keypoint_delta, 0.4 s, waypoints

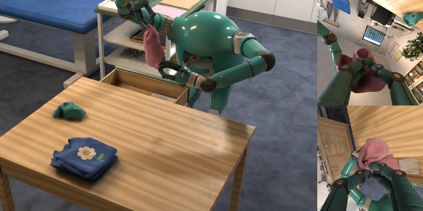R -17 792 1858, 45 80 -39, -65 60 47, 0, tips 0 -6 143, 12 7 145, -12 6 145. L 29 957 1779, -92 -17 35, -39 35 -85, 0, tips 0 5 146, 12 -2 146, -12 -7 148. Base. Camera 1978, 1 55 84, 100 -2 0

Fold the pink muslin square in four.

R488517505495502498498502501t500510495i500491496m500491496 L522452490497553496494557498t500482490i500512494m500518491 B500500500
